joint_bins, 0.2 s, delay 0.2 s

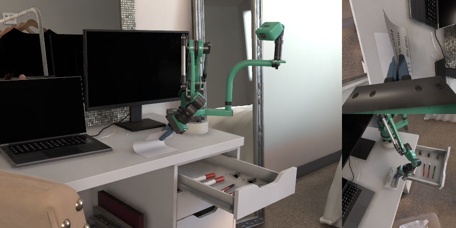R joints -4 42 146 -42 103 -144, 316 -97 793, -18 -67 -72, -54 -55 64, 2. Camera 1601 11 1148, -98 -6 -21, -7 100 2

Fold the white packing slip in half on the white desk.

129 128 132 132 124 130 106
